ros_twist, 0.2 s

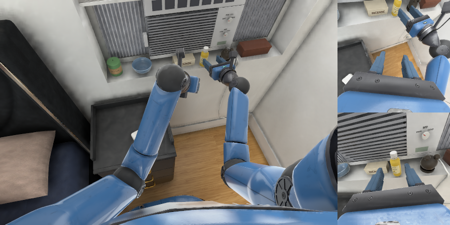R 698 -352 821, 96 10 -24, 10 -99 0, 59. L 518 -188 887, 47 -43 -77, -52 -84 15, 47. Camera 98 -15 1403, 53 -12 -84, -22 -98 0

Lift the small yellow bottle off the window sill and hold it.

right_twist: {linear: {x: 0.048, y: 0.004, z: -0.035}, angular: {x: 0.02, y: -0.09, z: -0.05}}
right_gripper: {position: 0.059}
left_twist: {linear: {x: 0.000, y: 0.000, z: 0.000}, angular: {x: 0.00, y: 0.00, z: 0.00}}
left_gripper: {position: 0.047}
